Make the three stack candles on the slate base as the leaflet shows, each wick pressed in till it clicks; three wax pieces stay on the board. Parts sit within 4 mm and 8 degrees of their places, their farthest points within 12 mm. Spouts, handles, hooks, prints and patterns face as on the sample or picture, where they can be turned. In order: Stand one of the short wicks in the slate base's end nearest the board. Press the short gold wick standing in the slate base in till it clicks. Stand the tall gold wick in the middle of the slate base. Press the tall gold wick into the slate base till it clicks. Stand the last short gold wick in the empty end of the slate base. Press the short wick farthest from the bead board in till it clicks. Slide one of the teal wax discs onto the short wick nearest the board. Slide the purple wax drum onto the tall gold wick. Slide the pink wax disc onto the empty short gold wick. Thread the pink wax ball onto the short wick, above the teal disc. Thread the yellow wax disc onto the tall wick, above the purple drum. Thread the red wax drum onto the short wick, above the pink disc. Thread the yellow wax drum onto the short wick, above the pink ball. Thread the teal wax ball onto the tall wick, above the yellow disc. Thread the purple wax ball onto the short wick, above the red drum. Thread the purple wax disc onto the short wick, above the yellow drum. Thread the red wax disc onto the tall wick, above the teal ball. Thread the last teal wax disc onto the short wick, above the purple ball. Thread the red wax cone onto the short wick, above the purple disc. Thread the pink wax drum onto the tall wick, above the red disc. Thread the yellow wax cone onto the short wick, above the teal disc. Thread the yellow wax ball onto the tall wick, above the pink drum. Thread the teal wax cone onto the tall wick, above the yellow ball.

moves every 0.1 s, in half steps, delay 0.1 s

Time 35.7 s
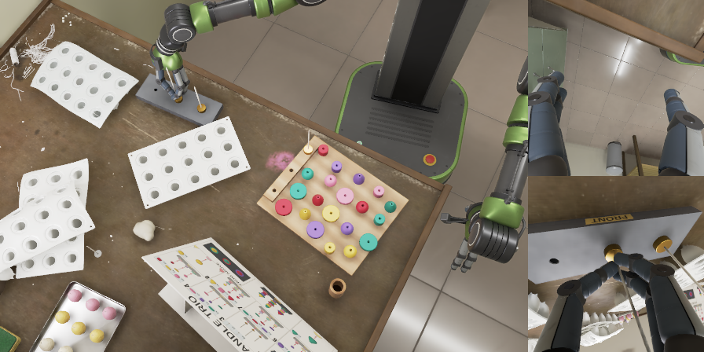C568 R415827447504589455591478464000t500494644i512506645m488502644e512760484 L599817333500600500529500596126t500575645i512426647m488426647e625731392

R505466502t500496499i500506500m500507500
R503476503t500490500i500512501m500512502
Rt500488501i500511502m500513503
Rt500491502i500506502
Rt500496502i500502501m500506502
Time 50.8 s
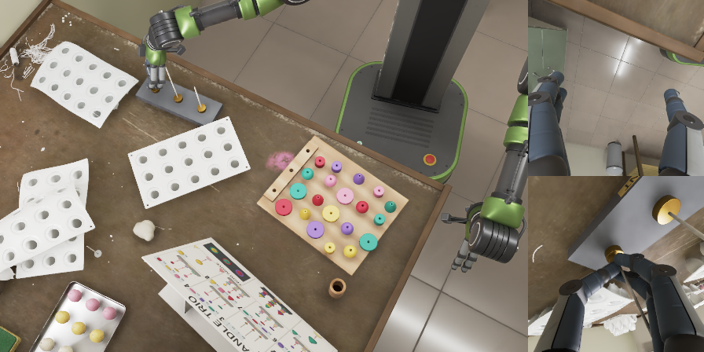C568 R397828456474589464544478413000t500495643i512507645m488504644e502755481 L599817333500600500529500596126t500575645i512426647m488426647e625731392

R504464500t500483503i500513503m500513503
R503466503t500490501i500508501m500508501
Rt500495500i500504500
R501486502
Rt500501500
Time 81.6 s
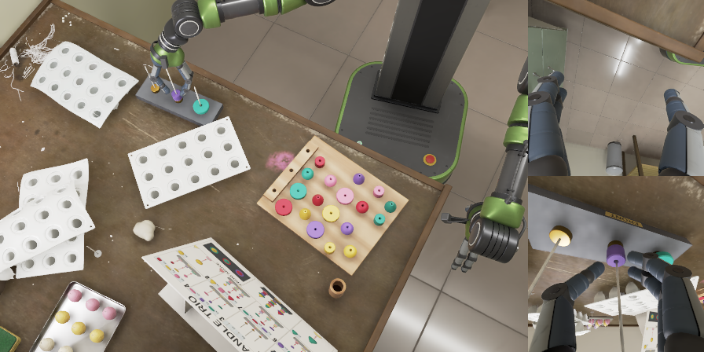C568 R415819448499593464600498494030t500476645i512523646m488523647e518762486 L599817333500600500529500596126t500575645i512426647m488426647e625731392

R503350501501494497500
R504346500
R509346496502494499500t500499500i500501500m500501500
R529360482502492499500
R555384465504490499500t500498500m500502500
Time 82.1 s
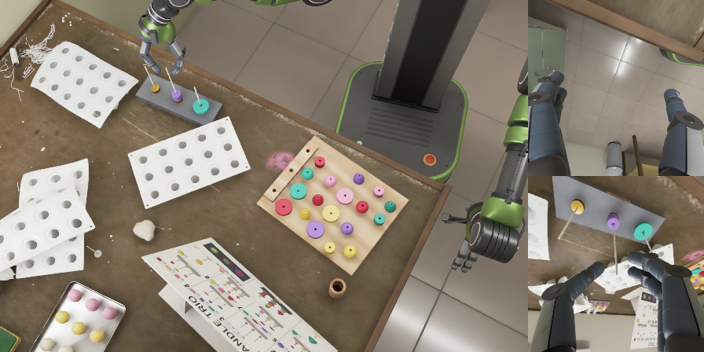C568 R416790448501594465600498498031t500476645i512523646m488523647e514760485 L599817333500600500529500596126t500575645i512426647m488426647e625731392

R584430445504490499500t500499500i500501500m500501500
R605478430504488499500t500499500i500502500m500502500
R617518421504488499500t500499500m500501500
R621538419504488499500m500502500
R622546419502488499500t500499500m500501500
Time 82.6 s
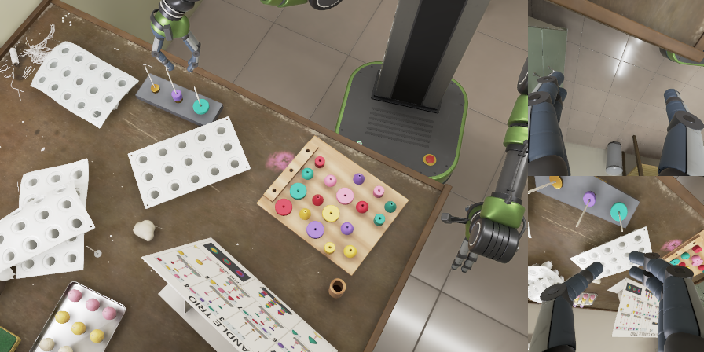C568 R433781436504595468600498505034t500474645i512525647m488525647e524763483 L599817333500600500529500596126t500575645i512426647m488426647e625731392

R621550419502488499500t500498500i500501500m500501500
R621550419502488499500
R621550419504490499500i500502500m500502500
R621550419504490499500t500499500
R621550419504488499500t500499500i500502500
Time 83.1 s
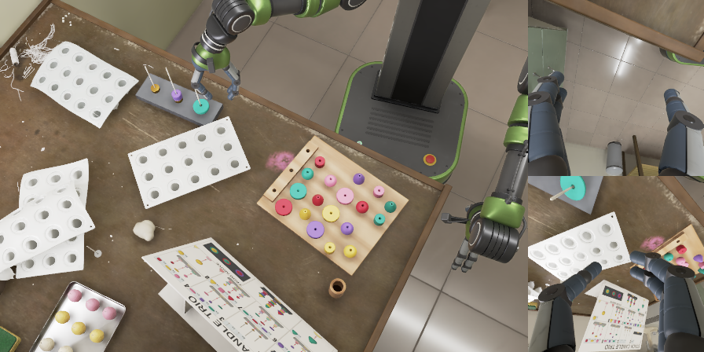C568 R457791420506595471599497512038t500472645i512527647m488527647e539766486 L599817333500600500529500596126t500575645i512426647m488426647e625731392

R621552419502488499500t500499500
R621552419502488499500t500498500m500501500
R621552419502490499500i500501500
R620550417502490499500i500502500m500502500
R621550419502488499500t500499500
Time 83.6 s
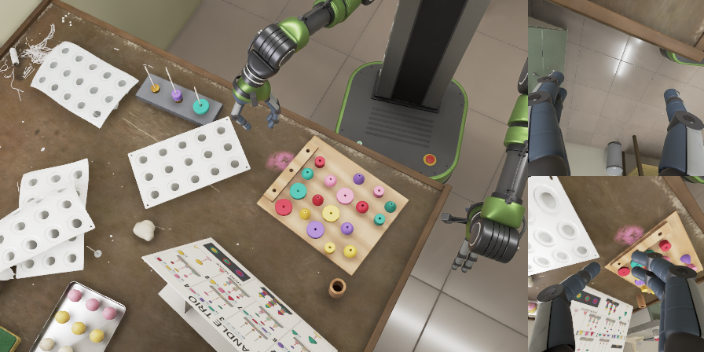C568 R479801405509596474598497519041t500470645i512528647m488528647e544766489 L599817333500600500529500596126t500575645i512426647m488426647e625731392

R621550419502488499500t500499500m500502500
R621550419504488499500t500499500
R618550418504488499500t500498500i500501500m500502500
R618550418504490499500
R619550420502490499500i500502500
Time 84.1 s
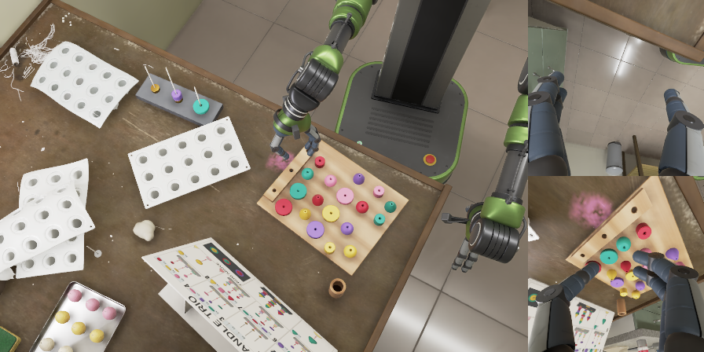C568 R505812387511597477596496527045t500468645i512530647m488531647e545766485 L599817333500600500529500596126t500575645i512426647m488426647e625731392

R619550420502490499500t500499500
R614548424502488499500t500499500m500501500
R597540435502490499500
R577530450502492499500
R546518471
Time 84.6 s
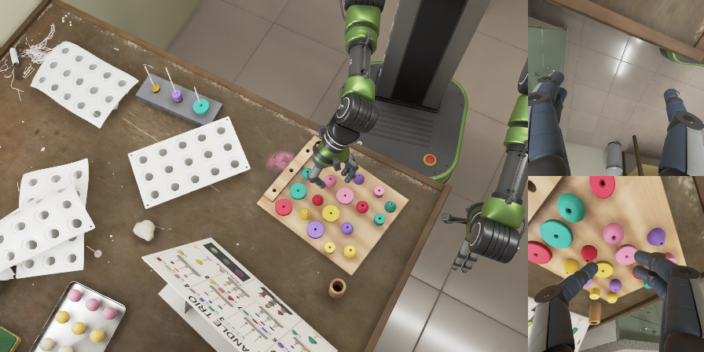C568 R525821373512597480594495533047t500467645i512532647m488532647e545765477 L599817333500600500529500596126t500575645i512426647m488426647e625731392

R525508486
hold
hold
hold
hold
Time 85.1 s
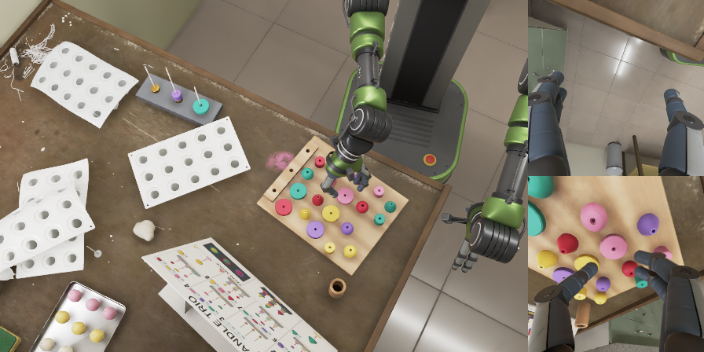C568 R531824370513597481594495535048t500467645i512532647m488532647e546765473 L599817333500600500529500596126t500575645i512426647m488426647e625731392

hold
hold
R499500503
hold
hold
R499498503
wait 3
R501512497
R504526494
R504538494
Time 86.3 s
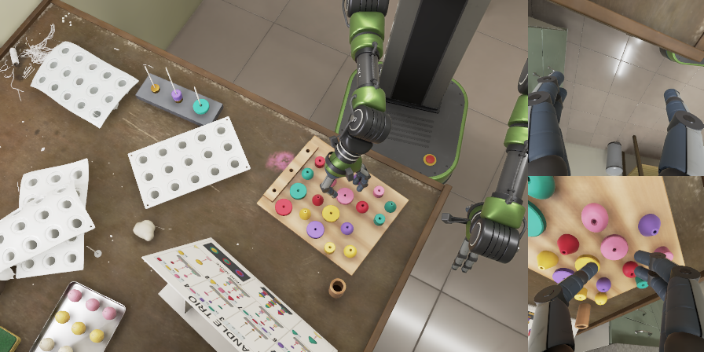C568 R531826369513597481594495535048t500467645i512532647m488532647e546765473 L599817333500600500529500596126t500575645i512426647m488426647e625731392

R504544494
R501544497
R502540499
R501526502
hold
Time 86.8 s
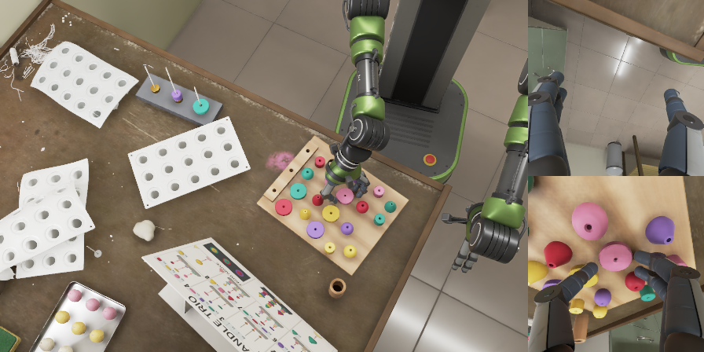C568 R531834368513597481594495535048t500467645i512532647m488532647e546764471 L599817333500600500529500596126t500575645i512426647m488426647e625731392

hold
Rt500504500i500496500m500495500
Rt500505500i500495500m500494500
Ri500495500
Rt500502500i500499500m500499500
Rt500503499i500498499m500498499
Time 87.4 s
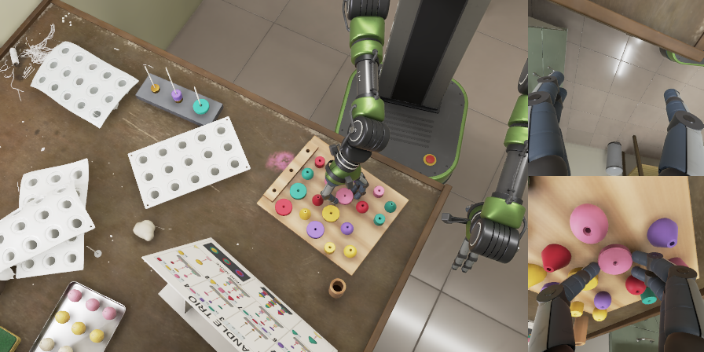C568 R531834368513597481594495535039t500471645i512528646m488526646e546764471 L599817333500600500529500596126t500575645i512426647m488426647e625731392

hold
R501498502t500503499i500497499m500497499
R501480502
R501456504t500502500i500496500m500499500
R497420510500504500500
R495394519500508500500
R491372527500512500500
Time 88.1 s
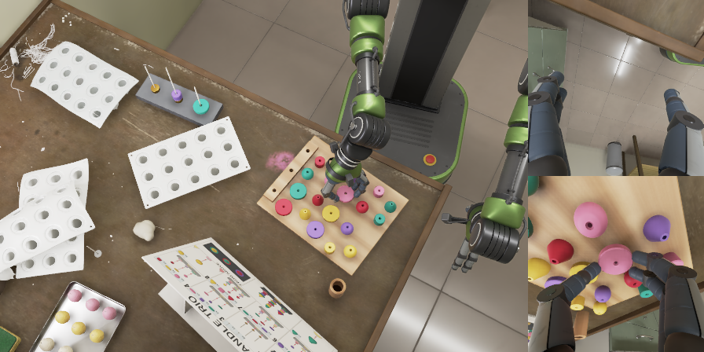C568 R531827369513597480594495534038t500471645i512528647m488524646e546765473 L599817333500600500529500596126t500575645i512426647m488426647e625731392

R491360532500512500500
R492354533500514500500
R488352535500514500500
R480356540502518499500
R465364548502520499500
